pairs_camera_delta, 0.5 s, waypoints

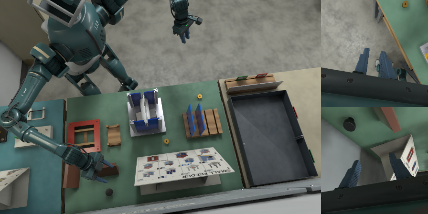R -245 307 1009, 52 54 66, 24 -84 49, 62. L 131 -355 1136, 22 44 87, -60 76 -24, 24. Base. Camera 1209, 0 -36 -93

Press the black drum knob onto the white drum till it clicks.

R: position x=-36 y=+94 z=+39 rotation rx=+5.2 ry=+17.2 rz=+11.0 grip=+1 | L: position x=+0 y=+1 z=+0 rotation rx=+0.2 ry=+0.3 rz=+0.7 | base forward=+0 left=+0 turn_left=+0.0
